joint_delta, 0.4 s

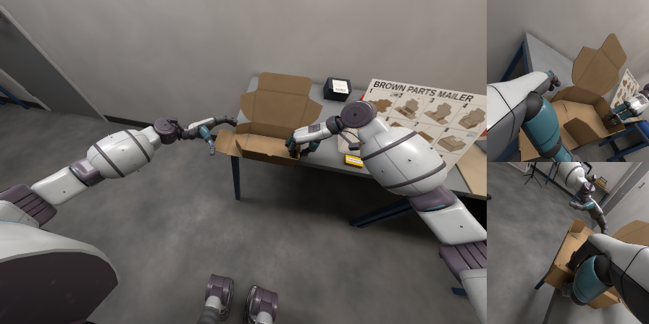R joints 65 41 -43 104 83 -77 -47, 642 -111 826, 0 3 -100, 1 100 3, 4, tips 21 46 151, 30 70 153, 6 71 152. L joints 42 56 -34 100 127 -37 2, 645 192 839, -20 -93 -31, -98 19 7, 119, tips 22 45 130, 30 -160 131, 6 -161 131. Torso joints 439. Base. Camera 202 16 1380, 53 13 -84, 23 -97 0

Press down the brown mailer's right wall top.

R496499499495500503494496t501515495i499490496m500495497 L647547416560336401515500t500484513i500516514m500516514 T501 B500500500
